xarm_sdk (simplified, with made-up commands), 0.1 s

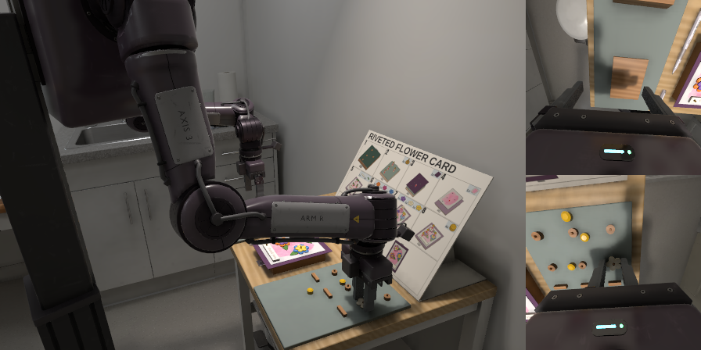R 385 -357 28, 0 0 -100, -31 -95 0, 27. L 457 124 87, 0 0 -100, -31 -95 0, 110. Base. Camera -127 -729 567, 55 75 -37, 79 -61 -6
right.set_servo_cartesian([384.6, -356.9, 28.2, 180.0, -0.1, -18.1])
right.set_gripper_position(212)
left.set_servo_cartesian([457.3, 124.1, 87.3, -179.8, -0.2, -18.1])
left.set_gripper_position(850)
base.move(0.0, 0.0, 0.0)

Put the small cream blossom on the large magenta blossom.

right.set_servo_cartesian([384.3, -356.9, 28.1, 179.9, -0.4, -18.1])
right.set_gripper_position(174)
left.set_servo_cartesian([457.2, 124.0, 87.4, -179.8, -0.2, -18.1])
